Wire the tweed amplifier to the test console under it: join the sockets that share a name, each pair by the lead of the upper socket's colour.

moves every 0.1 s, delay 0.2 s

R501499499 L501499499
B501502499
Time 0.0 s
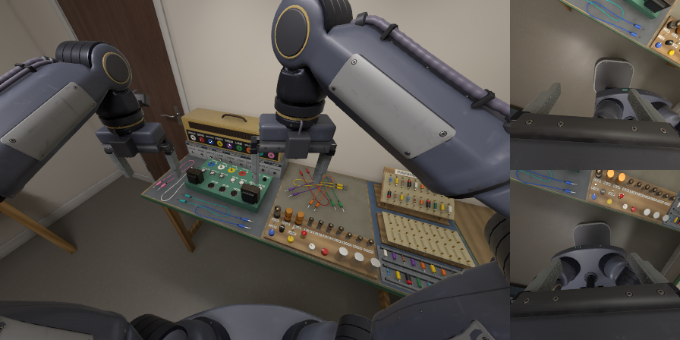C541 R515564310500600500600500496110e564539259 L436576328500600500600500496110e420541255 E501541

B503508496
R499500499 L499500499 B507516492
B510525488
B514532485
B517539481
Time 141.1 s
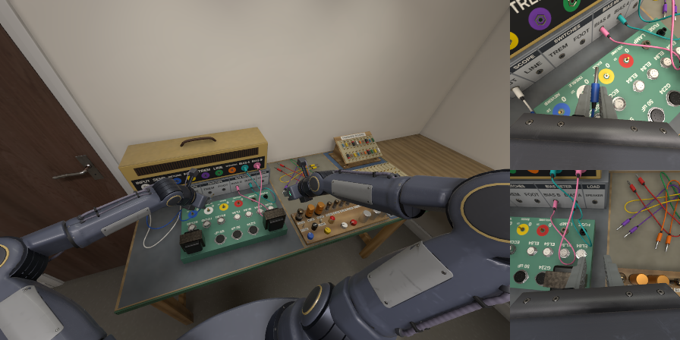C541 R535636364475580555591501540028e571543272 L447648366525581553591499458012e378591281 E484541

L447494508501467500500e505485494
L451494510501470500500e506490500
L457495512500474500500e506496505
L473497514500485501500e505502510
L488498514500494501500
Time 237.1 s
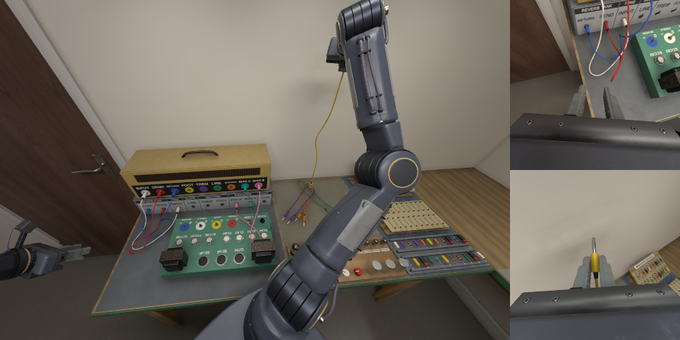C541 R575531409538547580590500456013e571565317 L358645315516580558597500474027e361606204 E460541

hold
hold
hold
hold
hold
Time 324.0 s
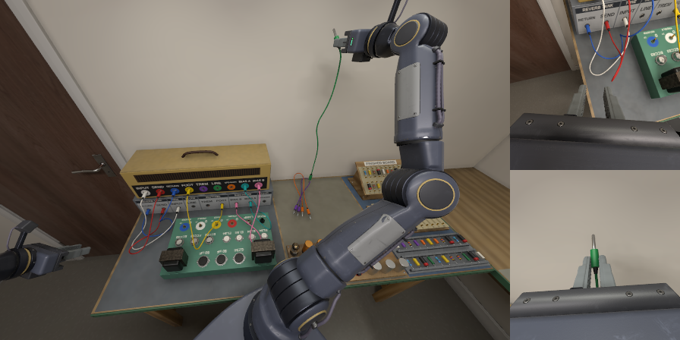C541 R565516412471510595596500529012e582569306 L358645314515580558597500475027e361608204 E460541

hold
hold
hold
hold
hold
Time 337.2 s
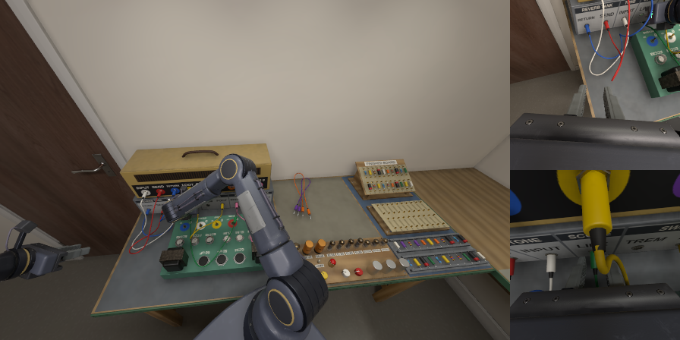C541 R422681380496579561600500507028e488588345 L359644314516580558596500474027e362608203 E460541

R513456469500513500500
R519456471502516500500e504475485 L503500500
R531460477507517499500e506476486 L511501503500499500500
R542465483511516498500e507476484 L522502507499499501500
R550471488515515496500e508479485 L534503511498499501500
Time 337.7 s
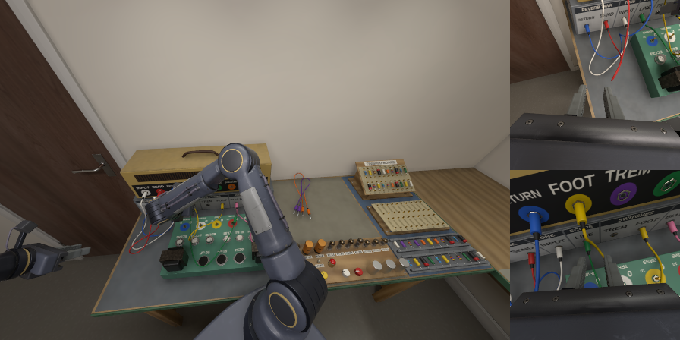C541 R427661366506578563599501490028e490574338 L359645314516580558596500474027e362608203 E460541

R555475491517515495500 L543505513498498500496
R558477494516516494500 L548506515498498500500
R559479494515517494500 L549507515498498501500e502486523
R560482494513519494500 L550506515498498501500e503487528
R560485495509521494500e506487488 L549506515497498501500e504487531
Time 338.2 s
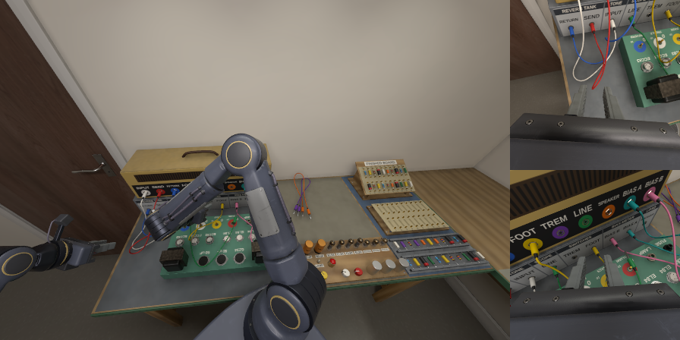C541 R453645359531558576593500462028e495562330 L378647320514582556597499477023e362602209 E460541

R561488496505524496500e508483483 L548506515497498500500e506487535
R561491495502527498500e515486490 L548506515498498500500e508489537
R563494496500530500500 L550507515498498500500e510491540
R562498497498532503500 L550507515498498500500e512493542
R561500497497534506500 L550506515498498501500e515494544
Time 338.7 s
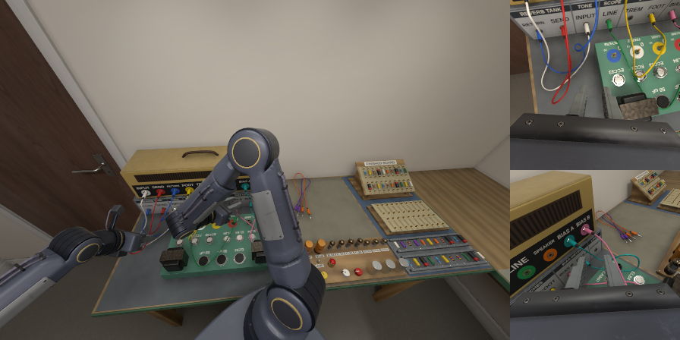C541 R485638356564544563570501428028e501555324 L404652328511585552598500480023e366594227 E460541

R559500497497534507500 L549506515498498501500e518496545
R557500497497533507500 L549507515497497500500e520499545
R556500497498533508500 L549506515497497500500e524500546
R555500498500533508500 L549506515498498500500e527501544
R554500498501533507500 L547506516498498500500e530502542
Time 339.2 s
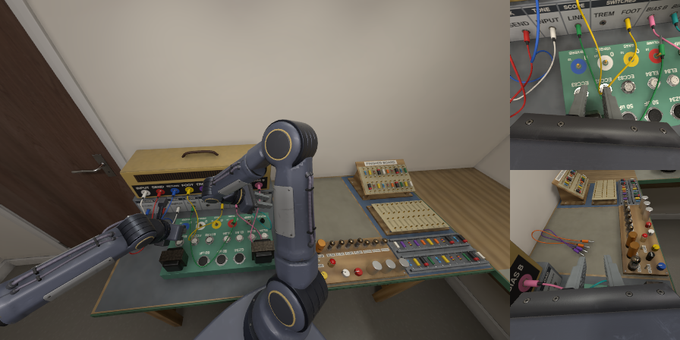C541 R517637353584553513515500401028e519551323 L431656336507587549599500485023e375591250 E460541

R553500498502534507500 L547506519498498500500e534504542
R551500498503533507500 L545506522498498500500e536507540
R550500499504532507500 L543506524498499500500e538509537
R550500500504533506500 L542506526498499500500e540510534
R547503503505533505500 L538506526498498500500e540511530
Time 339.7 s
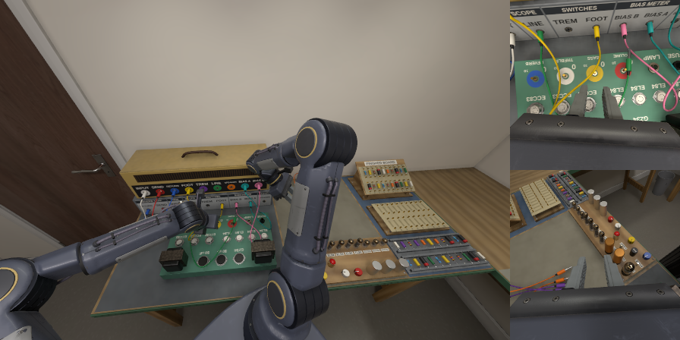C541 R546638352567565464452500412028e534549319 L457660346505589545599500489023e392593273 E460541

R543508509506532505500 L532507523e535511524
R535518517506530504500 L520510514500499500500e523510515
R527528525505528502500 L509511506
R512536530504522501500 L502507501
R501540533503516501500
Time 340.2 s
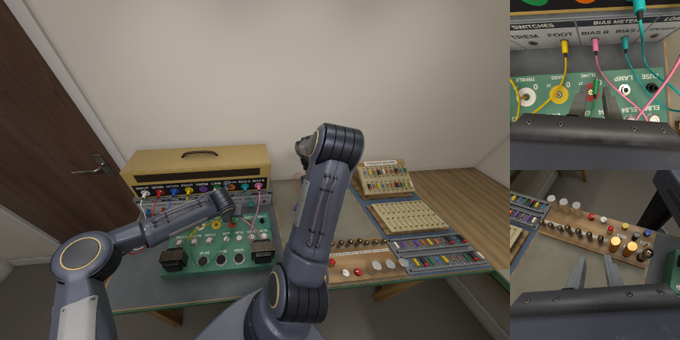C541 R571643357528575441410499457028e542556326 L475664359503591542600500492023e411598287 E460541

R494542534502512500500
R491541533502510500500
R490542531501511500500
R491539525501511500500
R493531514501510500500
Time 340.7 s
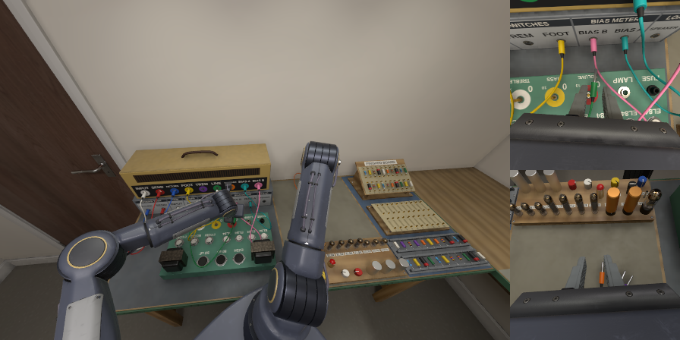C541 R573664375507579439401500488028e546580346 L476666359504591542600500492023e412599288 E460541

R495522504501509500500
R497511499501505500500
hold
R499499499500500500500
hold
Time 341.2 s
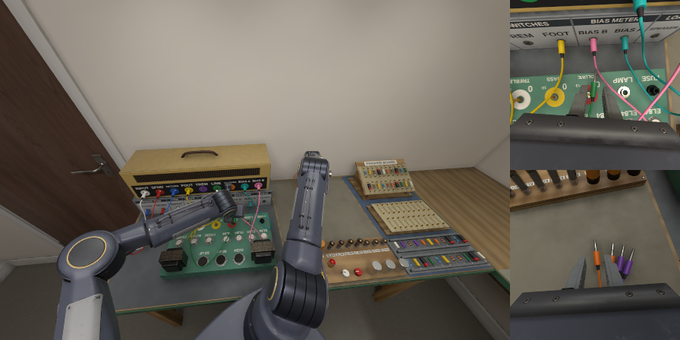C541 R571679382497579439400500505028e548597352 L476666359504591542600500492023e412599288 E460541

hold
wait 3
R499498498
hold
R499499498
hold
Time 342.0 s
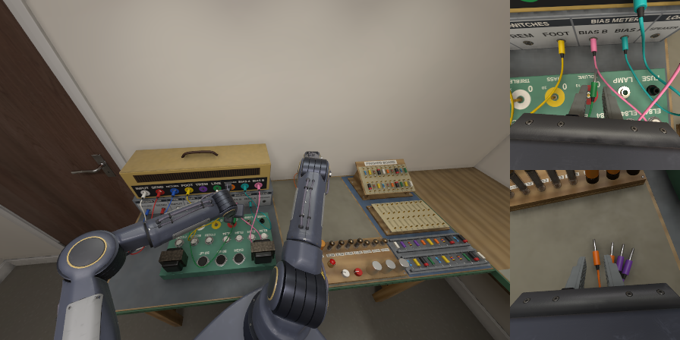C541 R571679382497579439400500505028e548597352 L476666359504591542600500492023e412599288 E460541

hold
L501504503500503500497
L502509508500505500500
L501513506
L500515501500501500500
L500517499
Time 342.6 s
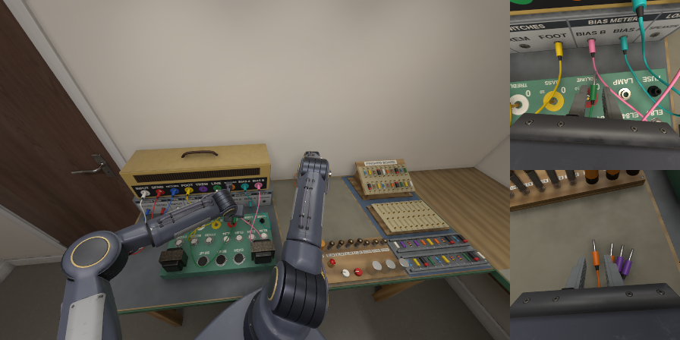C541 R570679382497579439400500505028e548597352 L477668361505591542599500488023e413601288 E460541

L500517499
L499513499e500511502
L500508498
L504504498
L507501498
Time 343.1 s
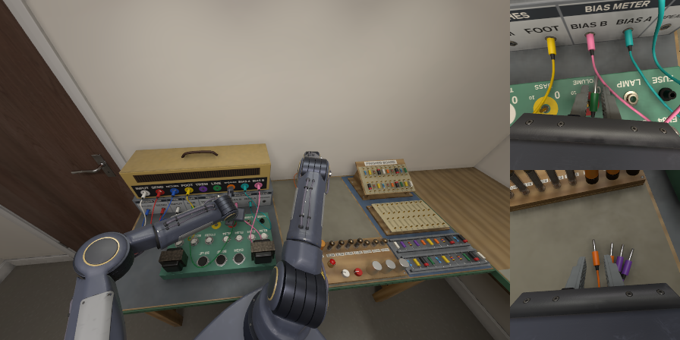C541 R570679382497579439400500505028e548597352 L477677362506591542599500487020e413606290 E460541

L508500498
L507500497
L505501495
L503501494
L501502494
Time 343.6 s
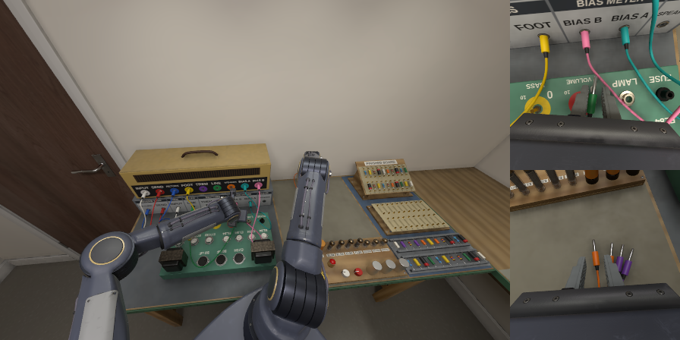C541 R570679382497579439400500505028e548597352 L479678361505591542599500487020e415606291 E460541

hold
hold
L500502497499500500479
hold
hold
hold
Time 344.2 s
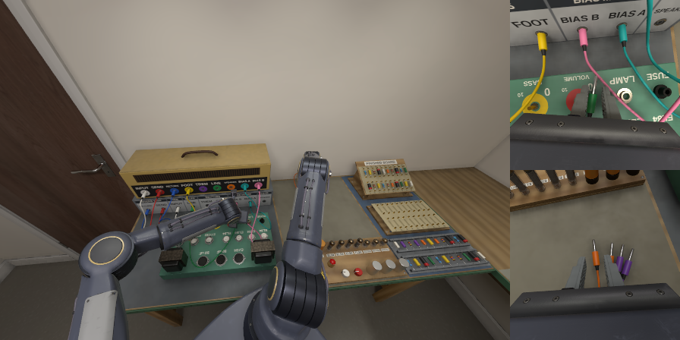C541 R570679382497579439400500505028e548597352 L480678360505591542599500487020e415606290 E460541

L500502498500500500500
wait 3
L500502498500500500510
L500502498500500500508
hold
hold
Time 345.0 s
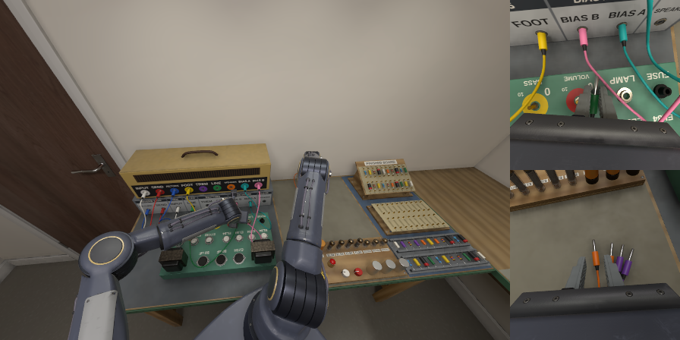C541 R570679382497579439400500505028e548597352 L480678360505590542599500487013e415606290 E460541

hold
hold
L501501496
L501499492
L500499489
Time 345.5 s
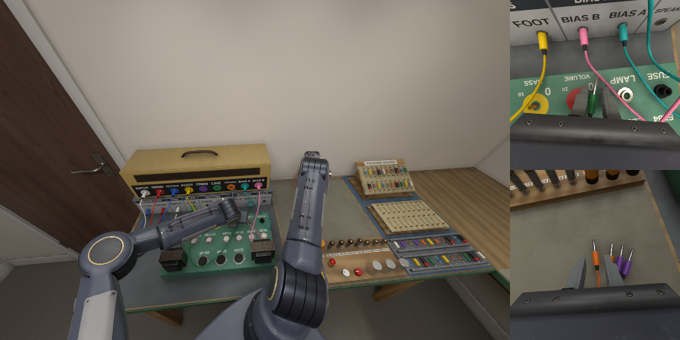C541 R570679382497579439400500505028e548597353 L480678360505590542599500487020e415606290 E460541

L499500489
L500501492
L500501495
hold
hold
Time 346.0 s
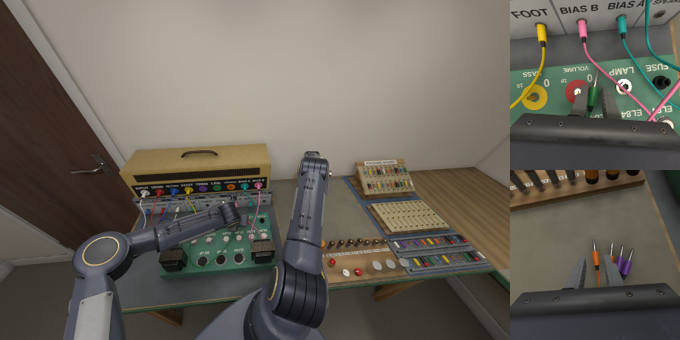C541 R570679382497579439400500505028e548597352 L480678356506590543599500487021e414604290 E460541

L499501498499500500479
hold
hold
hold
hold
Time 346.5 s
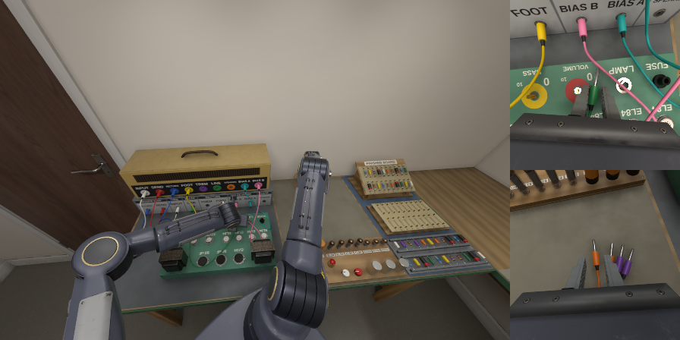C541 R570679382497579439400500505028e548597352 L480678356506591542599500487013e413604289 E460541

hold
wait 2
L500492495
L499482492e496493497
L494470494500499500500e493487494
L487466497500497500500e492483492
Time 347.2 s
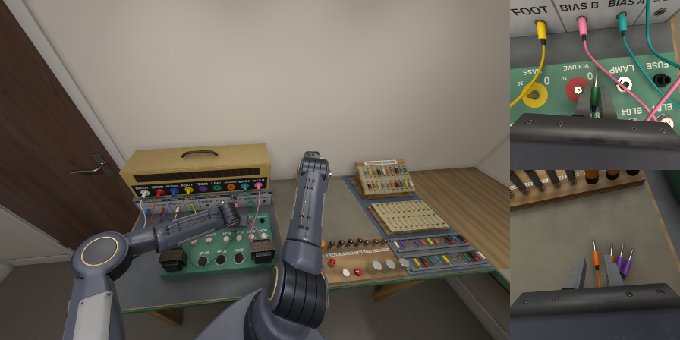C541 R570679382497579439400500505028e548597352 L480677355506591542599500487012e413604289 E460541

L477468507500494500500e492486492
L468474517499492500500e493492494
L463476522499491500500e494495495
L466477522499491500500e497496497
L470481523499492500500e502500501
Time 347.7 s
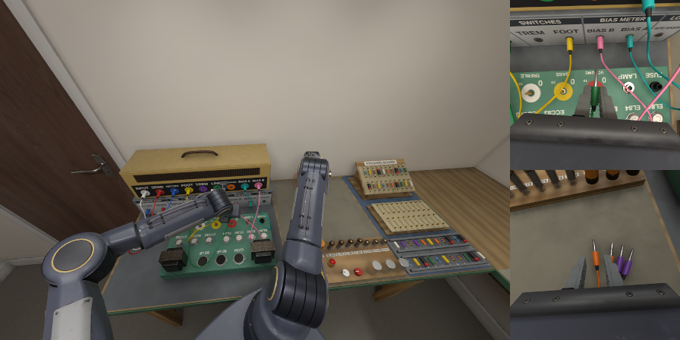C541 R570679382497579439400500505028e548597353 L470662358502591541600500495012e408597285 E460541

L477486523500494500500
L487493519
L495497514
L499499507
hold
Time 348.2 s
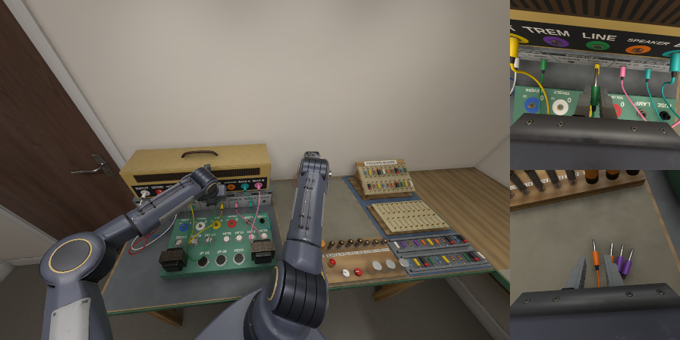C541 R570679382497579439400500505028e548597352 L457654371498592540600499507012e409596285 E460541

L500499499
hold
hold
L499499503
L499498507
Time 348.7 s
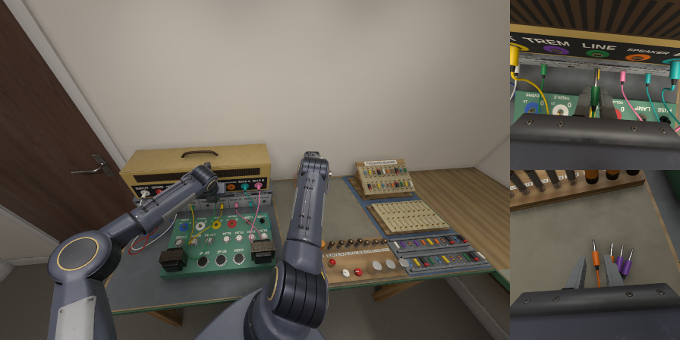C541 R570679382497579439400500505028e548597352 L456654373498592540600500507012e411597286 E460541

L499498508
L499499508
L499499508
L499499508
L499499507
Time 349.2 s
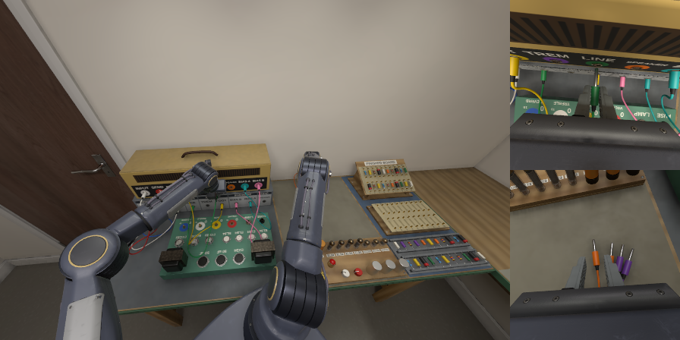C541 R570679382497579439400500505028e548597352 L456653378498592540600499507012e414598288 E460541

L499499507
L499497505503500501500
L500497502505500501500
L500497502
L499496504
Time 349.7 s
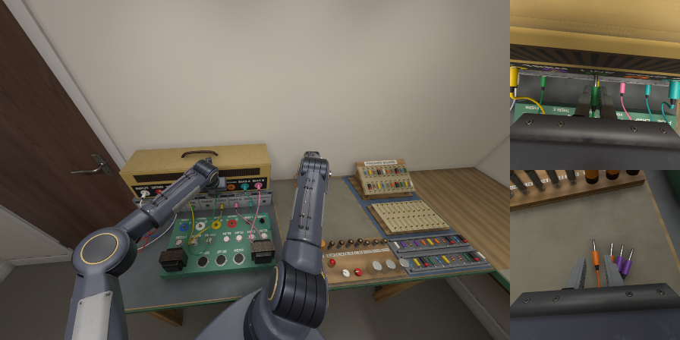C541 R570679382497579439400500505028e548597352 L456654381497591541600500507012e417599290 E460541

L499496509502500500500
L499496514
L498497516
L498497519
L498497516
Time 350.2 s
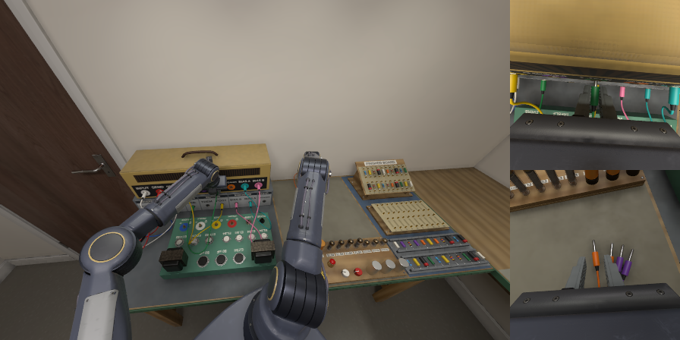C541 R570679383497579439400500505028e548597353 L456654385497591541600500507013e420600291 E460541

hold
hold
L499496506
L500496502505500500515
L500496501
